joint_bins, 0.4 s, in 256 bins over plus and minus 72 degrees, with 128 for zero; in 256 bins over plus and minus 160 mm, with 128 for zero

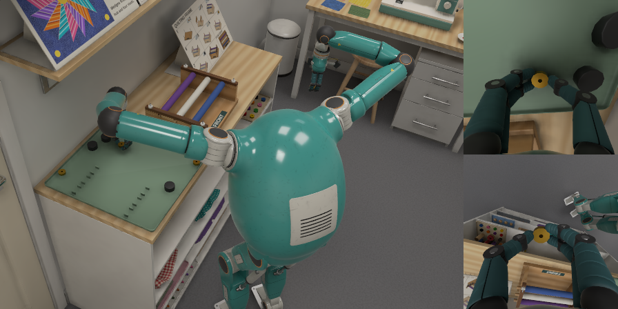R joints 98 107 -59 128 -65 94 77, 348 -339 217, 0 0 -100, -87 49 0, 18, tips 0 -19 145, 12 15 146, -12 17 147. L joints 101 88 -100 92 -78 66 55, 493 431 22, 0 0 -100, 84 53 0, 20, tips 0 19 146, 12 -18 147, -12 -17 147. Torso joints 431. Base. Camera -943 758 1403, 62 -36 -70, -43 -90 8

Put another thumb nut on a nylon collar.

128 127 128 127 128 128 125 6 128 128 128 128 128 128 128 128 128 129 129 129 129 128 130 129 5 128 119 125 128 134 126 128 135 126 128 128 128 128
